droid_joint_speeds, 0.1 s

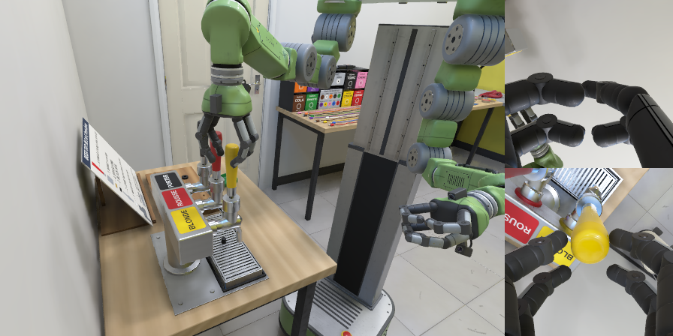R joints -13 49 41 23 119 149 19, 657 -65 359, 0 0 -100, -38 93 0, 35, tips 18 -26 146, 18 25 146, -18 25 146, -18 -26 147. L joints 40 -15 8 116 93 -78 -153, 522 280 284, 92 -36 -16, 40 85 35, 0, tips 0 0 147, 18 -11 108, -18 -11 108, -18 11 108. Torso joints 831. Base. Camera 1010 352 605, -64 -62 -45, -71 70 4

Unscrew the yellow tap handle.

[0.06, -0.10, 0.10, 0.01, -0.02, 0.03, 1.95, 0.73, 0.000, 0.000, 0.000, 0.000, 0.000, 0.000, 0.000, 0.000, 0.000, 0.000, 0.000, 0.000, 0.00, 0.00, -0.02, -0.02, 0.01, 0.01, -0.04, 1.00, 0.000, 0.000, 0.000, 0.000, 0.000, 0.000, 0.000, 0.000, 0.000, 0.000, 0.000, 0.000, 0.011, 0.000, 0.000, 0.00]
